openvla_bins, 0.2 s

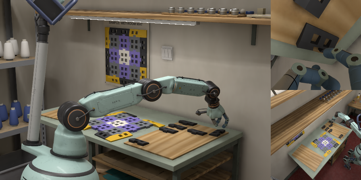R 450 197 2157, 28 79 55, 56 -60 57, 34, tips 0 29 103, 20 12 147, -20 12 147. Base. Camera 749, 0 -97 -23

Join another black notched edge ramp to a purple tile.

125 139 128 128 128 126 61 128 128 128 128 128 128 128 128 128 128 128 128
